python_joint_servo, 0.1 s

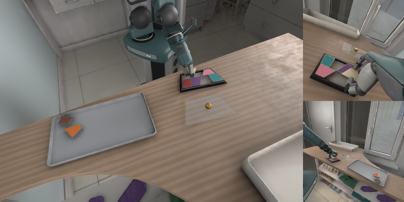R joints -62 -4 138 5 29, 235 394 44, -20 24 -95, 78 63 -1, 17, tips 17 24 107, 17 68 108, 6 44 67. Torso joints 491. Base. Camera 735 601 530, -46 -42 -78, -58 81 -9
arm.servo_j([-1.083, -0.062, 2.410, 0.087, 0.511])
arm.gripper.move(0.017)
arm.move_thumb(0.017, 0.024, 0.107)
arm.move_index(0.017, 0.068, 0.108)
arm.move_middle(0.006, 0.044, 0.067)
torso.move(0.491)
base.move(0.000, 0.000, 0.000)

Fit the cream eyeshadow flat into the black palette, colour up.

arm.servo_j([-1.154, -0.021, 2.419, 0.032, 0.523])
arm.gripper.move(0.002)
arm.move_thumb(0.017, 0.026, 0.105)
arm.move_index(0.018, 0.064, 0.107)
arm.move_middle(0.006, 0.044, 0.066)
